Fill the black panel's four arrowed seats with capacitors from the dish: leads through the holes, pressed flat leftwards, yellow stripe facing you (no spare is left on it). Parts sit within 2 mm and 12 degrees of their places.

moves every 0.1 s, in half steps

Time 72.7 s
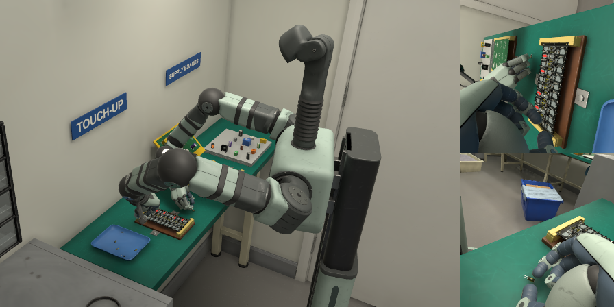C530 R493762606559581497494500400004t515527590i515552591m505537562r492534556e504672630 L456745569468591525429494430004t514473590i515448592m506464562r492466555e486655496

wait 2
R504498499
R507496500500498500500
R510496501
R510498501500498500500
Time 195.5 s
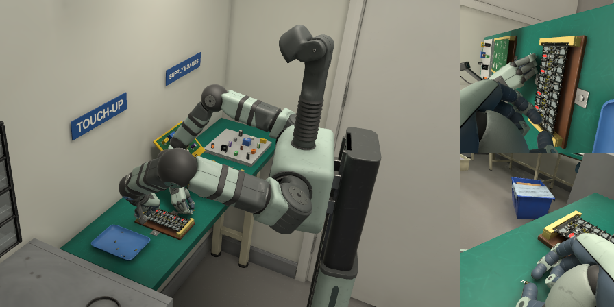C530 R493765603559581493488500401002t515528590i516550592m506537562r492534556e507671636 L456745569468591525429494430004t514473590i515448592m506464562r492466555e486655496

Ri500495500
Rt500503500i500495499
Rt499503500i500496499
Rt500503500
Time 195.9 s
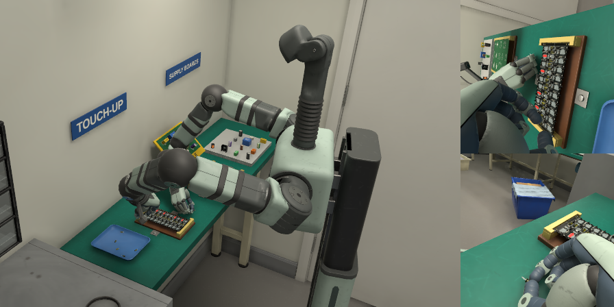C530 R493765603558581493487500401000t515532591i516545592m506537562r492534556e507671636 L456745569468591525429494430004t514473590i515448592m506464562r492466555e486655496

Rt500500499r500500499
Rt501501498i501497498m500500498r500500498
Rt501503498i501496498m500500497r500500497
hold
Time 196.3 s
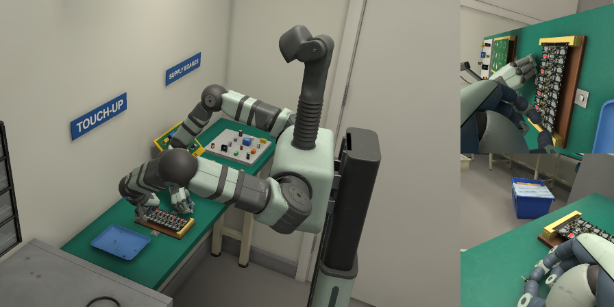C530 R493765603559581493488500401000t515532591i516544592m506537560r492534554e507671636 L456745569468591525429494430004t514473590i515448592m506464562r492466555e486655496

R503498501t500503499i500497499m500500497r500500498
R503496501r500500498
R503490501r500501498
R502484499
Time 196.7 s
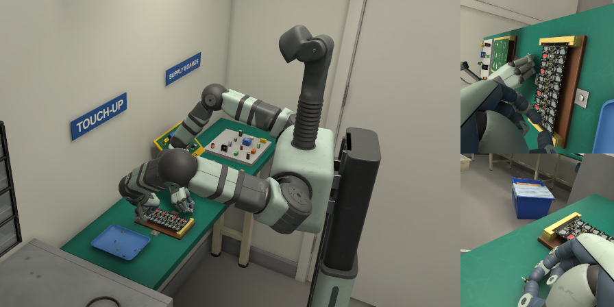C530 R493763603559581493488500401000t515532591i516544592m506537557r492534551e507671636 L456745569468591525429494430004t514473590i515448592m506464562r492466555e486655496

R502482499
R502488499
hold
R504498499
hold
R502498499
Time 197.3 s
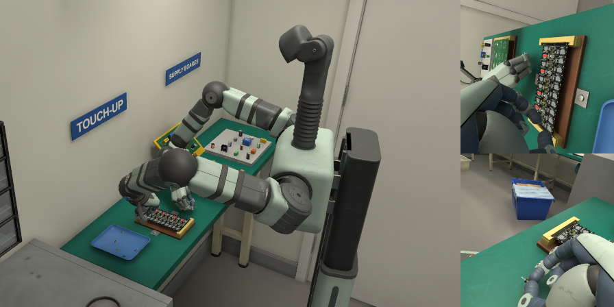C530 R494762603559581493488500401000t515532591i516544592m506537557r492535551e507668636 L456745569468591525429494430004t514473590i515448592m506464562r492466555e486655496

R502500499
R502506499
R502512499
R502512499
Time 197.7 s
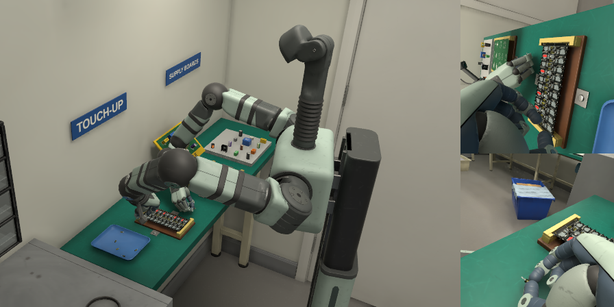C530 R494763603559581493488500401000t515532591i516544592m506537557r492535551e507670636 L456745569468591525429494430004t514473590i515448592m506464562r492466555e486655496

R502508499
R502506499
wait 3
Rt500502499i500499499
Rt500501500i500499500
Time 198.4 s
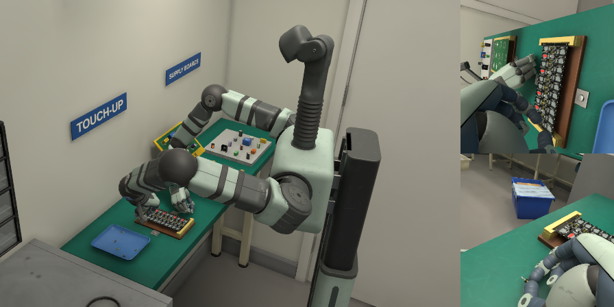C530 R493765603559581493488500401000t515532591i516544592m506537557r492535551e507671636 L456745569468591525429494430004t514473590i515448592m506464562r492466555e486655496

Rt500499500i500501500
hold
Rt500498500i500502500
Rt500496500i499506500m500500502r500500502
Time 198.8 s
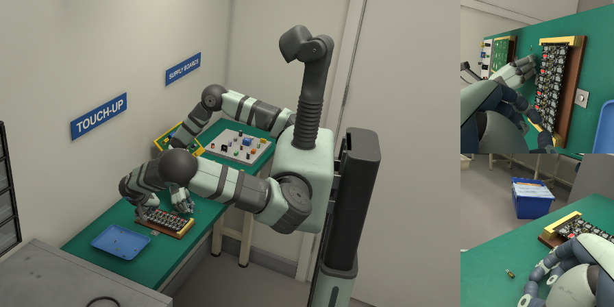C530 R493765603559581493488500401000t514531591i516545592m506537557r492535551e507671636 L456745569468591525429494430004t514473590i515448592m506464562r492466555e486655496

Rt500495500i499507500m500499503r500499503
Rt500497500m500500502r500499503
Rm500500502r500499503
Rm499501502
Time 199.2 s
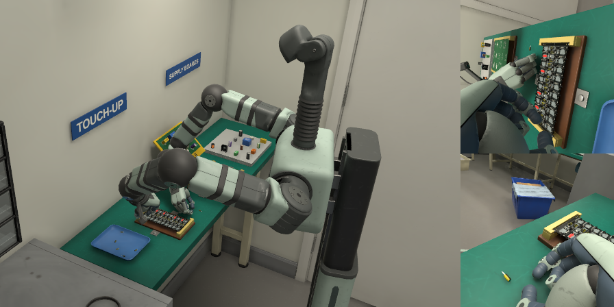C530 R493765603559581493488500401004t514527591i515552592m506536560r492534554e507671636 L456745569468591525429494430004t514473590i515448592m506464562r492466555e486655496

Rm499500502r500500501
hold
Rm500500501
hold
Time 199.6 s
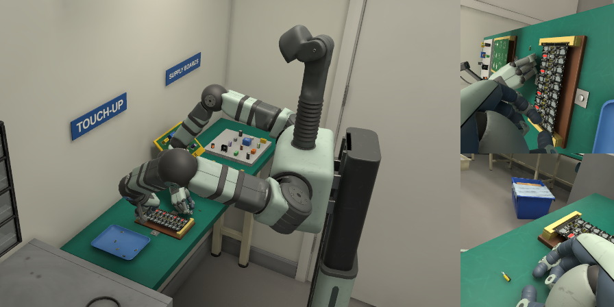C530 R493765603559581493488500401005t514527591i515552592m505536562r492533555e507671636 L456745569468591525429494430004t514473590i515448592m506464562r492466555e486655496

hold
hold
R503492501
R499484503
R483478511
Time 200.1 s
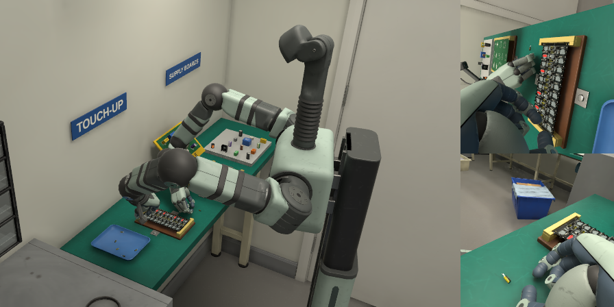C530 R493763603559581493488500401005t514527591i515552592m505536562r492534555e507670636 L456745569468591525429494430004t514473590i515448592m506464562r492466555e486655496

R467474519
R475482517
hold
hold
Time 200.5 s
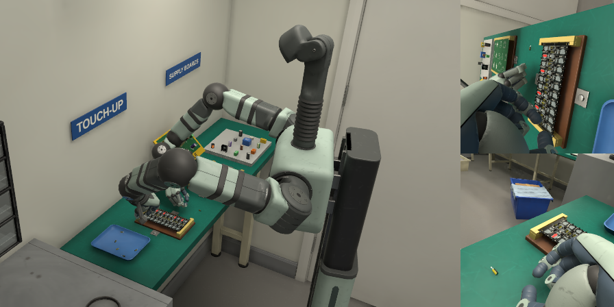C530 R488760606559581493487500401005t514527591i515552592m505536562r492534555e508671639 L456745569468591525429494430004t514473590i515448592m506464562r492466555e486655496

hold
hold
R507492500500506500500
R512488504500514500500
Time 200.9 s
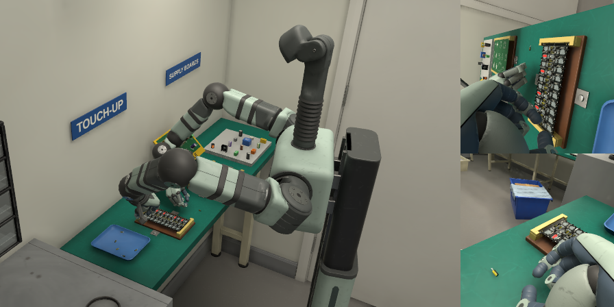C530 R489759606559581492486500401005t514527591i515552592m505536562r492534555e508670639 L456745569468591525429494430004t514473590i515448592m506464562r492466555e486655496

R518490505500524500500
R522494507500532500500
R524498508498534501500
R523502509499534503500
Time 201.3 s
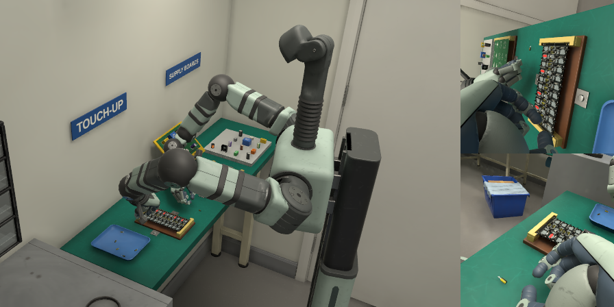C530 R493758607555581479465500406005t514527591i515552592m505536562r492534555e512664644 L456745569468591525429494430004t514473590i515448592m506464562r492466555e486655496

R519506507501530502500
R517508503500522500500
R511506502500512500500
hold
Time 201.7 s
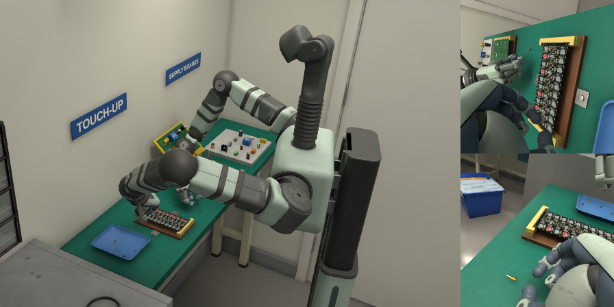C530 R495760608551581470450500414005t514527591i515552592m505536562r492534555e515662647 L456745569468591525429494430004t514473590i515448592m506464562r492466555e486655496

R502500499
hold
R503500498
R509502492
R514506486
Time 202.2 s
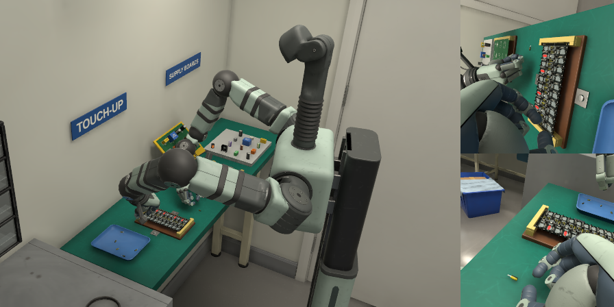C530 R496760608551581471450500414005t514527591i515552592m505536562r492534555e515662647 L456745569468591525429494430004t514473590i515448592m506464562r492466555e486655496

R515508483
R517508482
R517508482
R515508483
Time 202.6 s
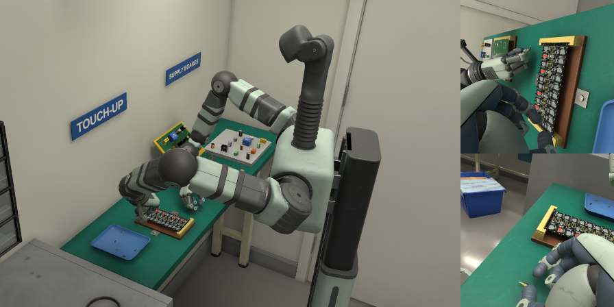C530 R499762604551581471450500414005t514527591i515552592m505536562r492534555e514663646 L456745569468591525429494430004t514473590i515448592m506464562r492466555e486655496

R509508489
R506510494
R503508498
R502506499
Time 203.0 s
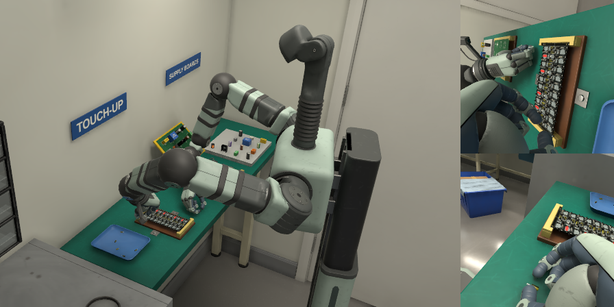C530 R500764603551581471450500414005t514527591i515552592m505536562r492534555e513664645 L456745569468591525429494430004t514473590i515448592m506464562r492466555e486655496

hold
hold
R499498496
R498496494500498500500
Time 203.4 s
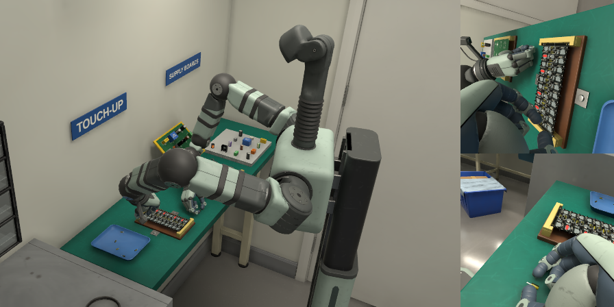C530 R500765602551581471450500414005t514527591i515552592m505536562r492533555e513665645 L456745569468591525429494430004t514473590i515448592m506464562r492466555e486655496

R498496494
R498498494
hold
R499500496
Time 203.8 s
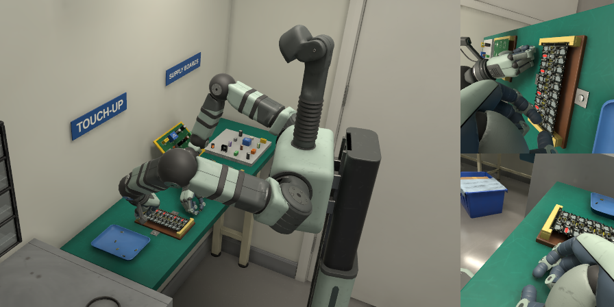C530 R500764601551581471451500413005t514527591i515552592m505536562r492534555e513664644 L456745569468591525429494430004t514473590i515448592m506464562r492466555e486655496

hold
R499498496
hold
R501498497
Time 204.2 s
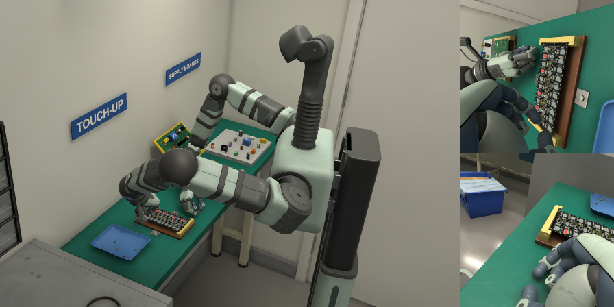C530 R499764601551581471451500413005t514527591i515552592m505536562r492534555e512665644 L456745569468591525429494430004t514473590i515448592m506464562r492466555e486655496

R501500497
hold
R501500502
R499500506
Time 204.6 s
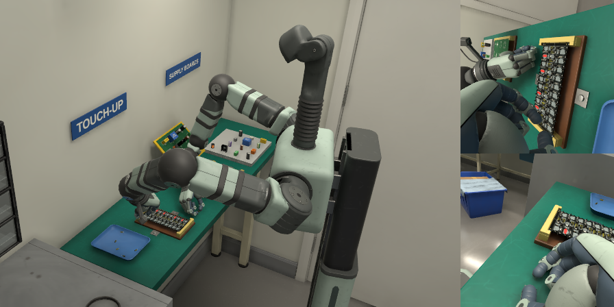C530 R499765601551581471451500413005t514527591i515552592m505536562r492534555e512665644 L456745569468591525429494430004t514473590i515448592m506464562r492466555e486655496

R500500507
R500500507
hold
hold
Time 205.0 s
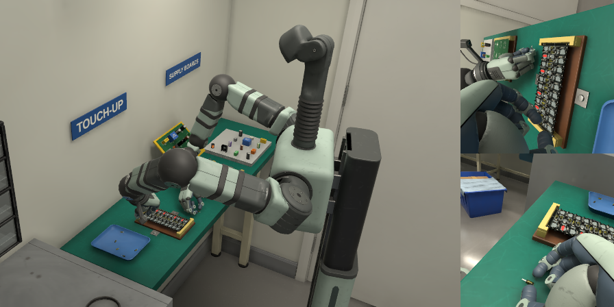C530 R498765602551581471451500413005t514527591i515552592m505536562r492534555e513665644 L456745569468591525429494430004t514473590i515448592m506464562r492466555e486655496

hold
R504498499
R509498499
R509498499500502500500
R509498499
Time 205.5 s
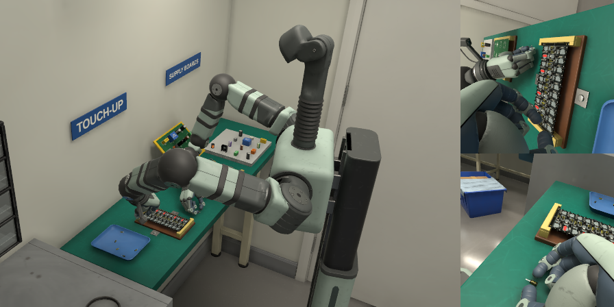C530 R499765602551581471450500413005t514527591i515552592m505536562r492534555e513665645 L456745569468591525429494430004t514473590i515448592m506464562r492466555e486655496

R507498500
R506498501
hold
R503498501
hold
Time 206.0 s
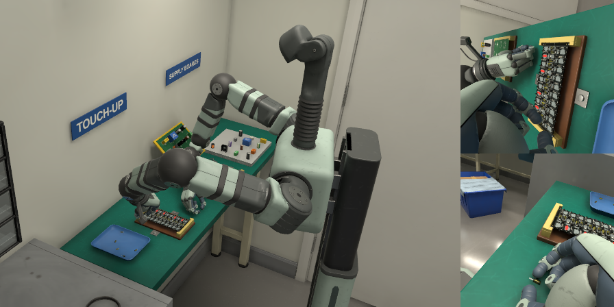C530 R500765603551581471450500414005t514527591i515552592m505536562r492534555e513664645 L456745569468591525429494430004t514473590i515448592m506464562r492466555e486655496

hold
R499498498
R496500498
R496500498
R496500498
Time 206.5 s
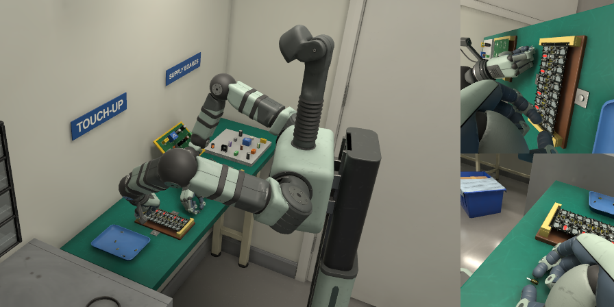C530 R499765602551581471450500414005t514527591i515552592m505536562r492534555e513665645 L456745569468591525429494430004t514473590i515448592m506464562r492466555e486655496

R496500498
R496500498
hold
hold
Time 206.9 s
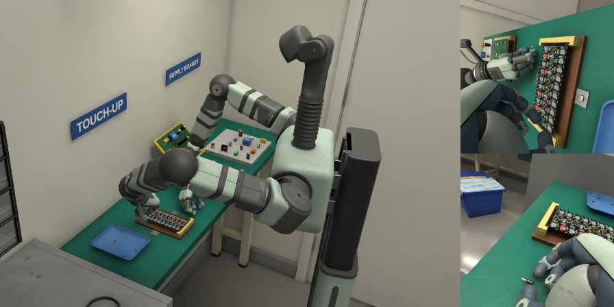C530 R498765602551581471450500414005t514527591i515552592m505536562r492534555e513665645 L456745569468591525429494430004t514473590i515448592m506464562r492466555e486655496

hold
R504498499
R509498499
R511498498
R509498499
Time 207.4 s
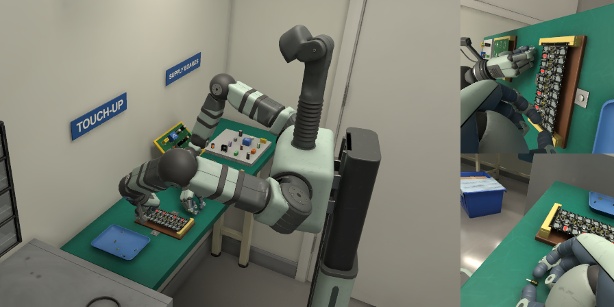C530 R500765602551581471450500413005t514527591i515552592m505536562r492534555e513665645 L456745569468591525429494430004t514473590i515448592m506464562r492466555e486655496

R506498501
R504498502
R504498502
hold
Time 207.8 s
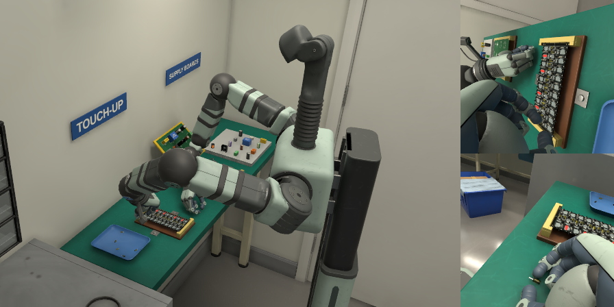C530 R500765603551581471450500414005t514527591i515552592m505536562r492534555e513664645 L456745569468591525429494430004t514473590i515448592m506464562r492466555e486655496

R503498501
hold
R499498498
R496500498
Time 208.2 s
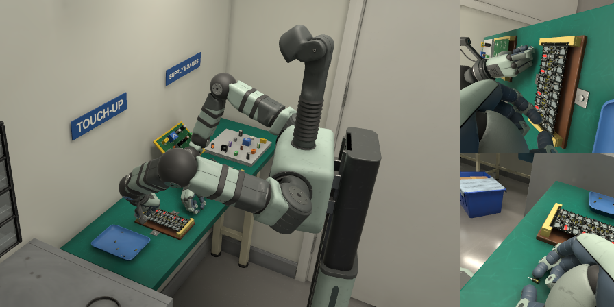C530 R500764603551581470450500414005t514527591i515552592m505536562r492534555e513664645 L456745569468591525429494430004t514473590i515448592m506464562r492466555e486655496

R495500496
R495500496
R498500497
R498500497
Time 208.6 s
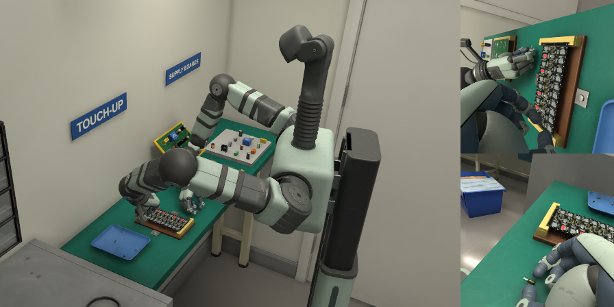C530 R499765602551581471450500414005t514527591i515552592m505536562r492534555e513665645 L456745569468591525429494430004t514473590i515448592m506464562r492466555e486655496

hold
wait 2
R504498499
R507498500
R510498501
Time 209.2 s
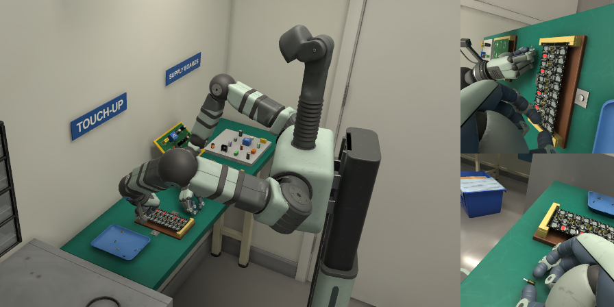C530 R499765602551581471450500414005t514527591i515552592m505536562r492534555e513665645 L456745569468591525429494430004t514473590i515448592m506464562r492466555e486655496

R510496501500502500500
R507498500
R506498501
hold
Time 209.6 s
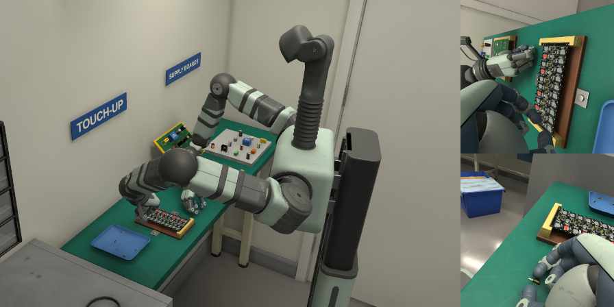C530 R500764603551581470449500414005t514527591i515552592m505536562r492534555e513664645 L456745569468591525429494430004t514473590i515448592m506464562r492466555e486655496

R503498501
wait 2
R499500498
R496500498
R496500498
